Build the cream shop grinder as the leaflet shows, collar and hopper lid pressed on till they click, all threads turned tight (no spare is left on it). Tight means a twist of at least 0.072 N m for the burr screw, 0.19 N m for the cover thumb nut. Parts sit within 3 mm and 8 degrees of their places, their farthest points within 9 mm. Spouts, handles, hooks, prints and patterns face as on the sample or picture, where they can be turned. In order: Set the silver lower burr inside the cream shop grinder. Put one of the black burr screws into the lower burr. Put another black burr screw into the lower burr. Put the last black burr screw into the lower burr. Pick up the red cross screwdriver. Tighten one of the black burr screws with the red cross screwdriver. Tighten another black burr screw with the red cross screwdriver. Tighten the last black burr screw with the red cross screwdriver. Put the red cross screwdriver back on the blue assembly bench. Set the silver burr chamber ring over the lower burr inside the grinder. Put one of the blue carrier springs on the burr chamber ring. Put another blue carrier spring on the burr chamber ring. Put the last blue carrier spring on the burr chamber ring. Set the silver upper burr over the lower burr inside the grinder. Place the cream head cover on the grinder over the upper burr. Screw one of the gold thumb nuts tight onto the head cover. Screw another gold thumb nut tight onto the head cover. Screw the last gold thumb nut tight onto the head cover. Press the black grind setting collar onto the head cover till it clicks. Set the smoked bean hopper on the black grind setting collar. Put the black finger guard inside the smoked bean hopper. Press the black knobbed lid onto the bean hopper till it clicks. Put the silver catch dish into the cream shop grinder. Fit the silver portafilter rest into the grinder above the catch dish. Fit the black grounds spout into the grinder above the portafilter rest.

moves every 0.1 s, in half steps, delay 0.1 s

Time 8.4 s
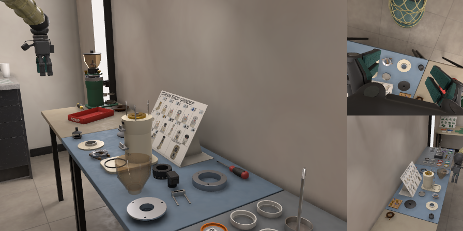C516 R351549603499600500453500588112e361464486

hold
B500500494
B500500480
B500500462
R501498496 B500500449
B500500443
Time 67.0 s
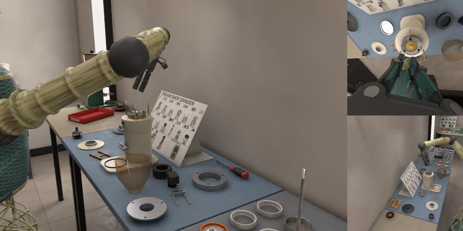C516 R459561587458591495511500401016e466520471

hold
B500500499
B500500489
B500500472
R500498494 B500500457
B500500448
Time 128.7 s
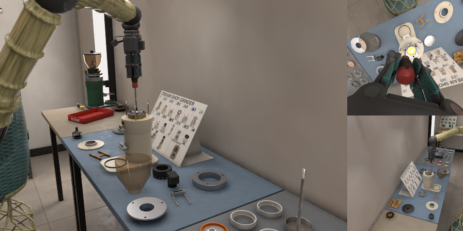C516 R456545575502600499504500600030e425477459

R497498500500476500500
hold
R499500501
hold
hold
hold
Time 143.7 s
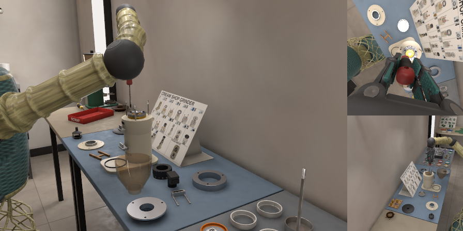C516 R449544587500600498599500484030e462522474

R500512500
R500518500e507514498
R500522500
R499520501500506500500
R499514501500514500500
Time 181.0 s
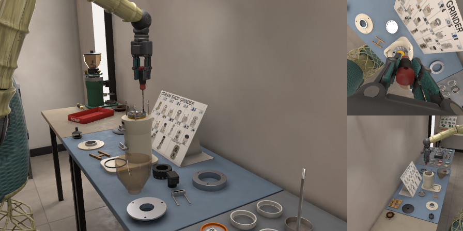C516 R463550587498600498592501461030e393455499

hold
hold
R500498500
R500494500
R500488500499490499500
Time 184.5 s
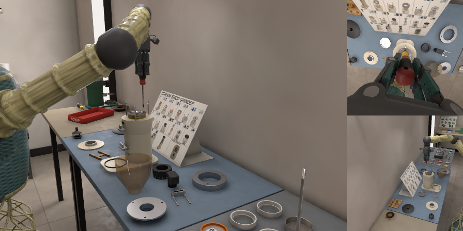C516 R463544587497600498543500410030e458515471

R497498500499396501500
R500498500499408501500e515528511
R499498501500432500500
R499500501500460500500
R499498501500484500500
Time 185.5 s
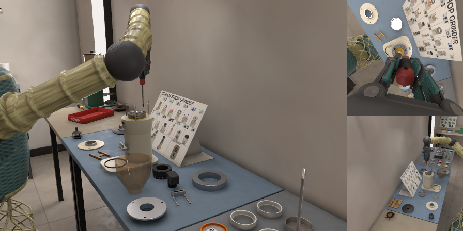C516 R463544587499600497599501483030e463523474

R500518500
R497522500
R497520500500506500500
R500514500500514500500e503508500
R500506500500524500500e500502500
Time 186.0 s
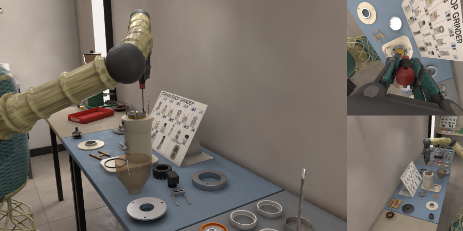C516 R463549587499600497598500481030e463524473

R500504500497538500500
R500504500497558500500
R500502500499576499500e491482495
R500502500499590499500
R501502499499598501500e487474491
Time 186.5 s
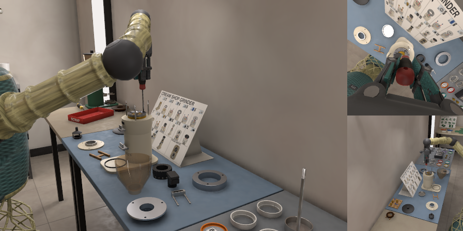C516 R463550587498600498580500440030e462522472

R500502500499602501500
R499502499497604500500e484470491
R499502499497602500500
R500502500499604501500e481470491
R499502499499604501500
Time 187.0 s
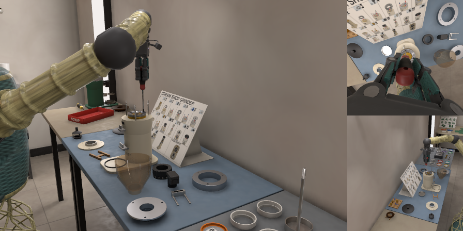C516 R463550587497600500485500401030e457513469

R499502499499602501500e480466492
R497502500497604500500
R497502500497604500500e477464498
R499502499499602501500
R500502500499602504500
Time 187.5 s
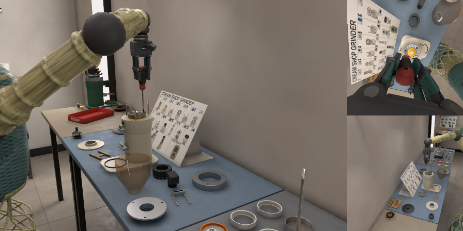C516 R463550587499600503409500459030e451504466

R499502501497604503500e472460504
R496502502499606501500
R496502502499608501500e466456507
R496504502499608501500
R497504503500610503500e460454515
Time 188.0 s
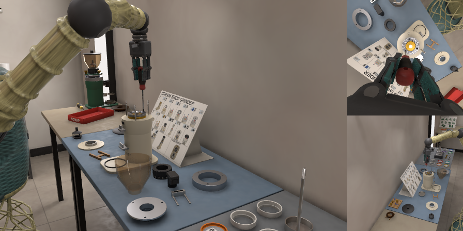C516 R463550587501600502417500556030e442492467

R497504503499608501500
R499504504500608500500e457454520
R500504503500608500500
R500504503500610500500e450452528
R500504503500610500500
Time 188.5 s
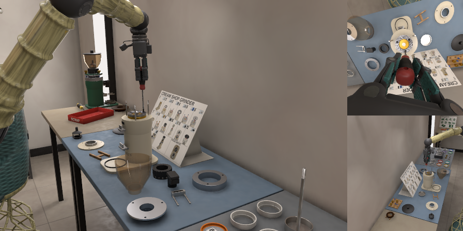C516 R462550587502600500508500600030e430478472

R500504503499606499500e442450537
R500504503499608499500
R500504503499608499500e437454545
R500504500497608497500e437458548
R500504500499606499500
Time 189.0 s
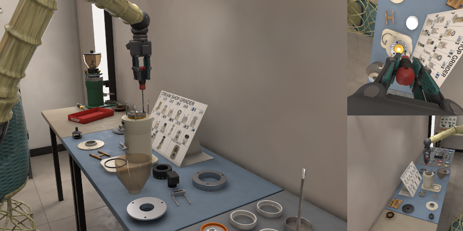C516 R463550587500600498590501544030e414465481

R500504500499604499500e432462557
R499502501496588499500
R499502501496562499500e458480543
R499502501496538499500
R500502500499516499500
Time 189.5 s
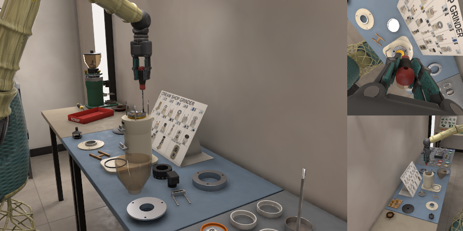C516 R463550588498600498594501466030e399457494

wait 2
R500500500
R500496500
R500488500499488499500
R500482500499474499500
R499486501500444500500e534516469
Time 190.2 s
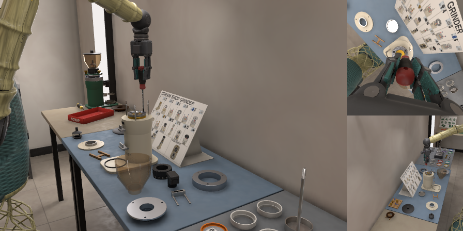C516 R463550587498600498593501464030e397456495

R497492500499416501500e557528452
R501498499499400501500e565534446
R500498500501390501500
R497496500501388501500e567544450
R497496500500388500500e568548451
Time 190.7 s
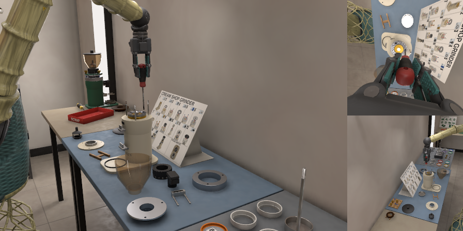C516 R463547587501600497594500534030e411463483

R500498500500388500500
R500498500499388501500e562552464
R497498500499388501500
R500498500501388501500e555554472
R500498500501390501500
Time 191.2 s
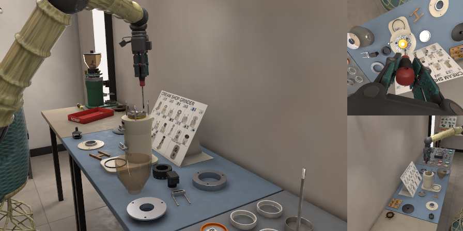C516 R462546587502600500503500600030e428477472

R500498500500392500500e549550482
R499498501500392500500
R500498500500392500500e543550491
R500498500500394500500
R500498500500394500500e537546498
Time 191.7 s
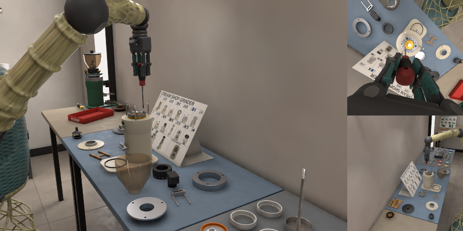C516 R463545587500600502414499552030e441491467

R499498501500392500500
R499498501499392501500e533544506
R499496501500392500500
R501498501500392500500e529540507
R499498501500392500500
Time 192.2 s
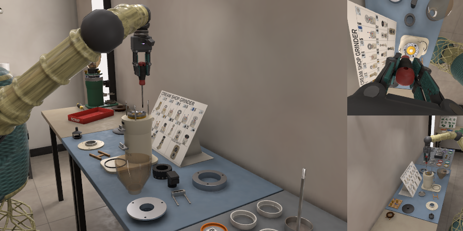C516 R463545587497600502412499453030e450503467

R500498503500394500500e525536512
R499498501500408500500
R499498501500436500500
R499498501500464500500
R499498501500486500500
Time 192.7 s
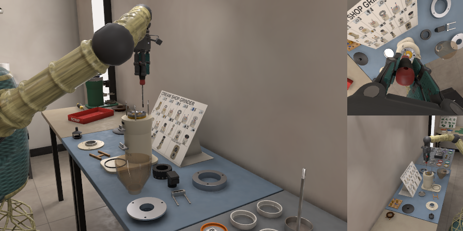C516 R463544587496600500480499402030e456511470

hold
hold
hold
R497506500e506508500
R499514499
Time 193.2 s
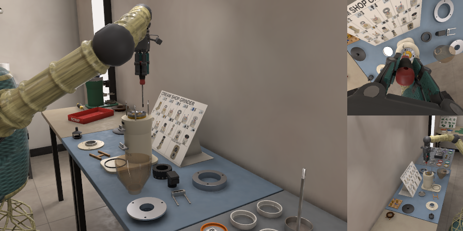C516 R463544587496600500486499401030e456511470

R500520500
R500522500
R500518500500504500500
R500512500500512500500
R500508500500526500500
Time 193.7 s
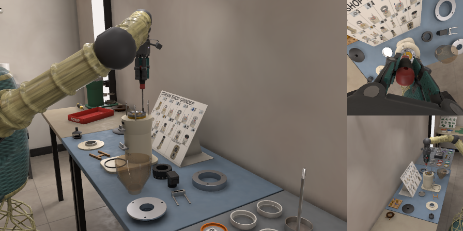C516 R463549587496600500484499401030e457513469

R500510500499542499500e496494496
R500510500500562500500e491488495
R501510501500578500500e484478494
R500510500500592500500e481472494
R499510501499602499500e478468494
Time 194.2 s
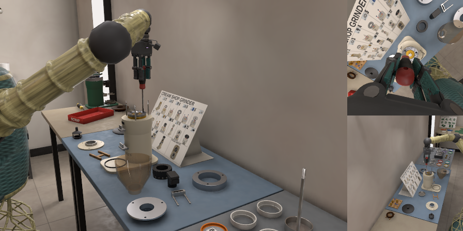C516 R463549587497600502434499425030e455509467

R499510501499604501500e477464495
R501510501499604501500e473462497
R500510500499606501500e472460501
R499510501497606500500e470460503
R499510501497608500500e468456506
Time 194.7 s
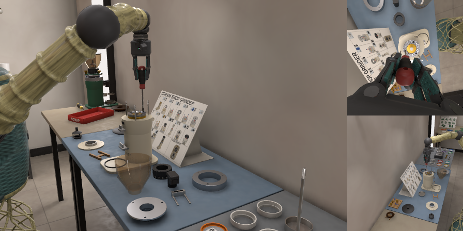C516 R463549587499600503401499515030e447499466

R499510501499606501500e466456507
R499506501501608501500e464454510
R497506503500610500500e460454515
R499506504500610500500
R500506503500612500500e453450522
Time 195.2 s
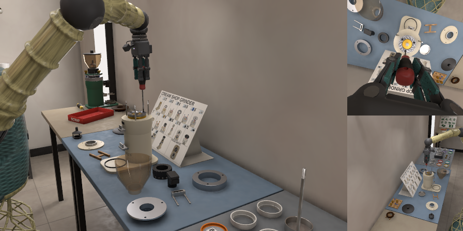C516 R462550587502600501462500592030e437486468

R500506503500612500500
R500506503500610500500e450450528
R500506503500612500500
R501506501499612499500e441450538
R501506501499612499500
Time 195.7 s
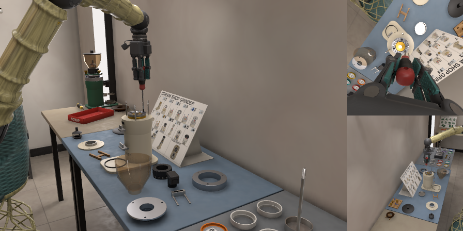C516 R462550587501600499562500578030e423472476

R500506500499612499500e436454547
R500506500497610497500
R501506499496606499500e435462554
R500506500497586500500
R500506500497560500500
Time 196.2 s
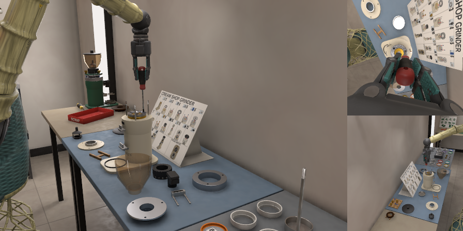C516 R463550587499600498599501488030e406461487

R499506499497534500500
Re495496509
hold
R501506499
hold
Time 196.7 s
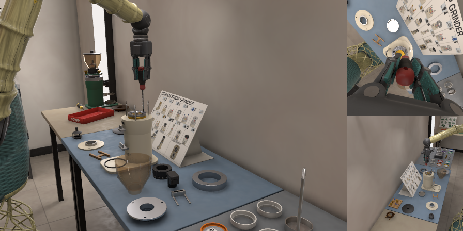C516 R463550587498600498595501467030e401458492

R500502500
R500500500
R500494500499494499500
R499486499499484499500
R497484500499458499500e523510478
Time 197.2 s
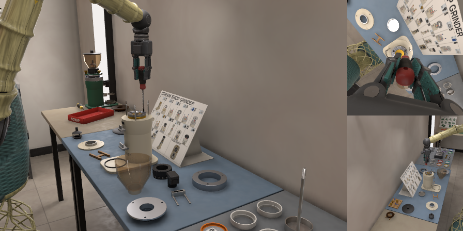C516 R463549587499600497596501471030e401458492

R499490501500428500500e546524461
R501496499501406501500e559534453
R501498499500392500500e567542450
R499496501500388500500
R497496500499388501500e565548459
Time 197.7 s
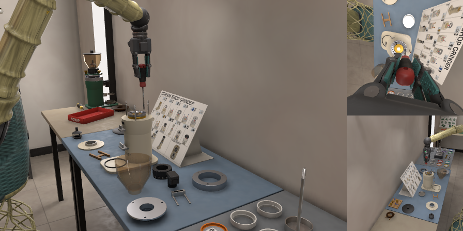C516 R463547587501600497587500549030e413465481

R497498500499388501500
R500498500501386501500e562552464
R500498500501386501500
R500498500500388500500e554552473
R499498501500390500500
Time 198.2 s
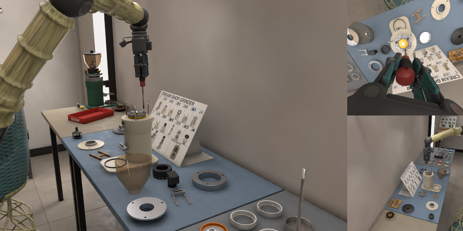C516 R463546587502600500496500600030e429478471

R500498500499392501500e546552485
R499498499499392501500
R500498500500392500500e542548489
R499498501500394500500
R500498500500394500500e535546497
